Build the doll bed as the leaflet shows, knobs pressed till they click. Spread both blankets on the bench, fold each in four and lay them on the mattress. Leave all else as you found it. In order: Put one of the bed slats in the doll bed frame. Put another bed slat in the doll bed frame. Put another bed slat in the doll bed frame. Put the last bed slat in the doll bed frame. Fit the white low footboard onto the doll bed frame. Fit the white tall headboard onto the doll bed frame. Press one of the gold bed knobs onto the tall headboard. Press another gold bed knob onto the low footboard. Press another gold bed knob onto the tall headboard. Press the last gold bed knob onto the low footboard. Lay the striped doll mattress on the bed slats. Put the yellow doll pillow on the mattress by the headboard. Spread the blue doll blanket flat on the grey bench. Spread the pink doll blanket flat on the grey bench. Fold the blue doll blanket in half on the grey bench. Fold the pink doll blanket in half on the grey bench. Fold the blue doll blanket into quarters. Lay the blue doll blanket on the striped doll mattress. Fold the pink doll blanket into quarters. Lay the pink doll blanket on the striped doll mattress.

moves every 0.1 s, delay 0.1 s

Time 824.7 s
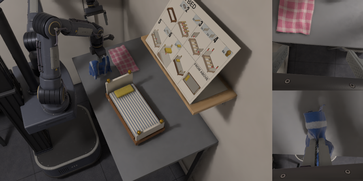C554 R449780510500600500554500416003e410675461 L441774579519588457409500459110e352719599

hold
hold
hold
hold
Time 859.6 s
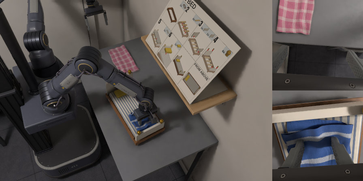C554 R515796416500600500413500451050e455688425 L441774579519588457409500459110e352719599

hold
R500499499
R500496499
R499492499
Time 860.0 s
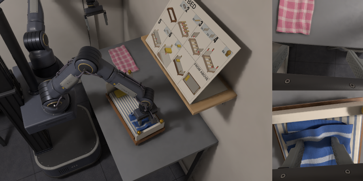C554 R515795416500600500412500452050e454688425 L441774579519588457409500459110e352719599

R499489500
R498486501
R497484503500500500505
R495483506
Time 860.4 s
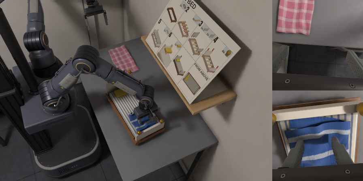C554 R515790416500600500412500452050e451686425 L441774579519588458409500459110e352719599

R494482509500499500510
R492481512
R490480514500499500514
R489481516
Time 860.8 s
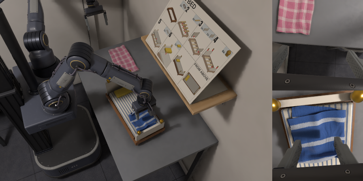C554 R512784420500600500413500451066e447683425 L441774579519588458409500459110e352719599

R488483518500499500506
R486484520
R486485519
R489489515
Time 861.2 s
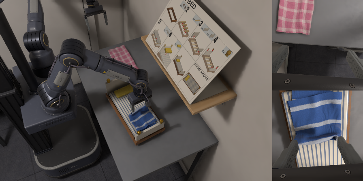C554 R507776429500600500413500450072e439678425 L441774579519588457409500459110e352719599

R493493509
R497496504
R499498501500500500503
hold
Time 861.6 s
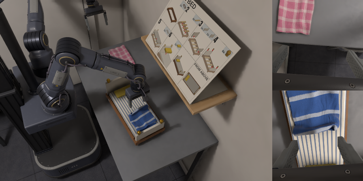C554 R505774431500600500413500450072e437677425 L441774579519588457409500459110e352719599

R499500499
hold
hold
hold
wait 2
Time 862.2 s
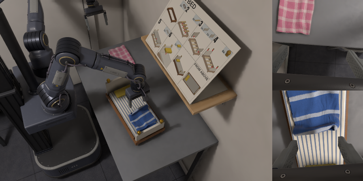C554 R505774431500600500413500450075e437677425 L441774579519588457409500459110e352719599

hold
R497497505500498500497
R493494512500496500500
R487488524500492500500
R483484533500488500487
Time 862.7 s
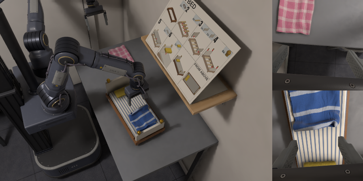C554 R503772436500600500416500446072e434676425 L441774579519588458409500459110e352719599

R480482539500486500500
R480482542500485500495
R481485543500484500500
R483490545501483501495
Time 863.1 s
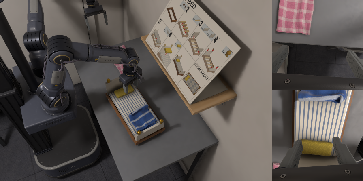C554 R496766451501600499427500431057e430674425 L441774579519588457409500459110e352719599

R485495544501483501500
R486497547500482500496
R486498546500482500500
R487498547500482500497
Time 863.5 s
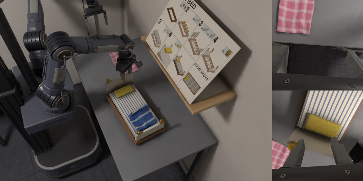C554 R489764473500600499450500414048e430673431 L441774579519588457409500459110e352719599

R489501545501483500500
R490506545501482500500
R492511544500482500500
R494515546500482500496
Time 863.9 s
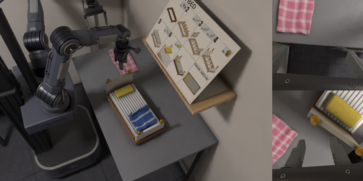C554 R485765489500600500470500405045e432675438 L441774579519588458409500459110e352719599

R495517545501482500500
R496518543501483500500
R496519544501482500500
R496519544500482500497
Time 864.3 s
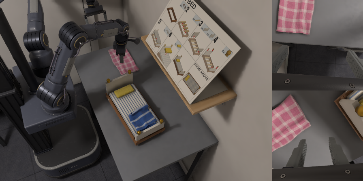C554 R483773510500600500498500400041e438681455 L441774579519588458409500459110e352719599

R496519543500483500500
R495519540501484500500
R495520536501486500500
R495522532501487500500
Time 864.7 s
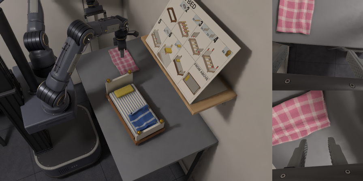C554 R481782527500600499521499402038e442690468 L441774579519588458409500459110e352719599

R496524529501489500500
R496524526501490499500
R496523523500491499500
R496521522500492500500
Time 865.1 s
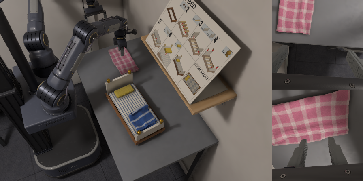C554 R479792539500600499535499407038e445698478 L441774579519588457409500459110e352719599

R497516517501494500500
R498510510501496500500
R499504504
hold
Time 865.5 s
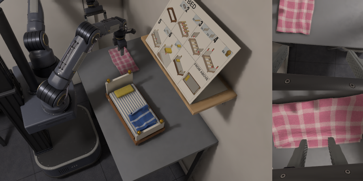C554 R478797544500600500542500409038e445703482 L441774579519588457409500459110e352719599

hold
hold
R500501499
R500504499
R501510500
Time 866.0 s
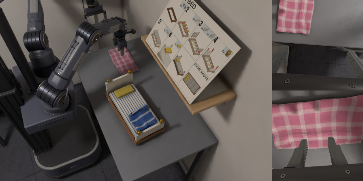C554 R479798545500600500541500409038e446704482 L441774579519588457409500459110e352719599

R502514500500501500500
R503517501
R503517501
R504517501
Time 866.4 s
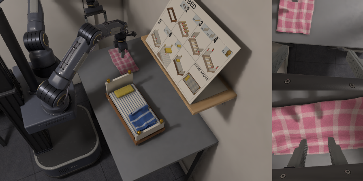C554 R480804545500600500541500409038e447708485 L441774579519588457409500459110e352719599

R503517501
R502516501500501500500
R501515500
R502512500
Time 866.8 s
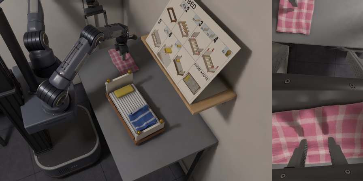C554 R481811546500600499540500408038e448711486 L441774579519588457409500459110e352719599

R501510499
R500507499
R499506498
hold
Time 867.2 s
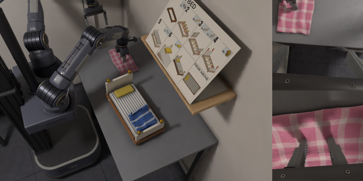C554 R481815546500600500540500408038e449715488 L441774579519588457409500459110e352719599

R500502499
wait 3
R499502498500500500493
hold
hold
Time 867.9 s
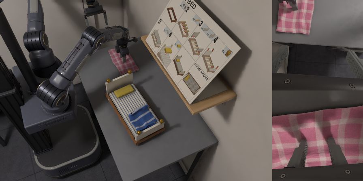C554 R481815546500600500540500408038e449715488 L441774579519588457409500459110e352719599

R499502499500500500504
hold
hold
R499502498500500500497
hold
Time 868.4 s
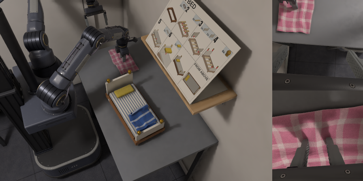C554 R481815546500600500540500408031e449715488 L441774579519588457409500459110e352719599

R499502498500500500495
hold
hold
hold
R499502499500500500495
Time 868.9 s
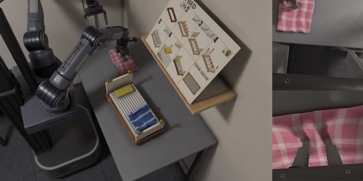C554 R481815546500600500540500408027e449714488 L441774579519588457409500459110e352719599

hold
hold
hold
R499502498500500500495
hold
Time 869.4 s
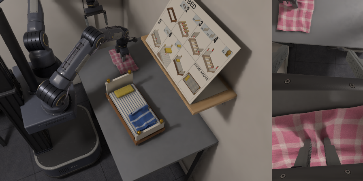C554 R481815546500600500540500408018e449714488 L441774579519588457409500459110e352719599

hold
hold
R499502499500500500495
hold
hold
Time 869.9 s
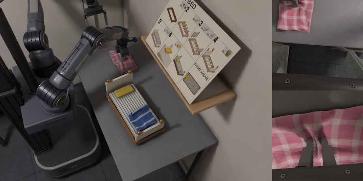C554 R481815546500600500540500408013e449714488 L441774579519588457409500459110e352719599

hold
R499502498500500500496
hold
hold
hold
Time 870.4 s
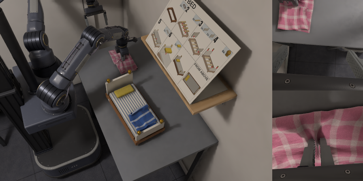C554 R481815546501600500540500408009e449714488 L441774579519588457409500459110e352719599

R499502498500500501495
hold
hold
hold
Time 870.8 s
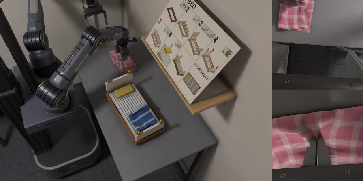C554 R481815546500600501539501408002e449714488 L441774579519588457409500459110e352719599

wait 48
R499500498
R499498498499500500511
hold
hold
hold
hold
